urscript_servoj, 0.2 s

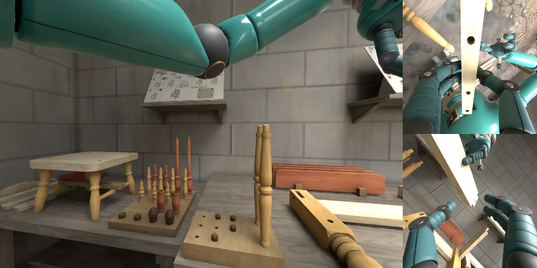R joints 39 95 -50 131 79 59 17, 463 -217 973, 67 61 42, 10 -64 76, 50, tips 0 -34 146, 12 33 147, -12 33 147. L joints 121 27 -46 67 108 -103 144, 479 -105 1042, -30 -38 -87, -29 -84 46, 16, tips 0 15 145, 12 -18 146, -12 -18 146. Torso joints 365. Base. Head 34 1. Camera 167 52 957, 83 56 -3, 56 -83 0
servoj([0.6734, 1.6507, -0.8798, 2.2861, 1.3850, 1.0330, 0.2898]) # right
rq_move(155) # right
set_thumb([0.000, -0.034, 0.146]) # right
set_index([0.012, 0.033, 0.147]) # right
set_middle([-0.012, 0.033, 0.147]) # right
servoj([2.1162, 0.4657, -0.7989, 1.1642, 1.8827, -1.7986, 2.5106]) # left
rq_move(223) # left
set_thumb([0.000, 0.015, 0.145]) # left
set_index([0.012, -0.018, 0.146]) # left
set_middle([-0.012, -0.018, 0.146]) # left
set_torso([0.365])
set_base([0.000, 0.000, 0.0000])
set_head([0.5995, 0.0259])

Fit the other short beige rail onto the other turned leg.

servoj([0.6744, 1.6505, -0.8799, 2.2836, 1.3856, 1.0304, 0.2928]) # right
rq_move(154) # right
servoj([2.1190, 0.4632, -0.7996, 1.1554, 1.8825, -1.8013, 2.5053]) # left
rq_move(253) # left
set_thumb([0.000, -0.013, 0.130]) # left
set_index([0.012, 0.006, 0.136]) # left
set_middle([-0.012, 0.006, 0.136]) # left
set_base([-0.030, -0.010, 0.0964])
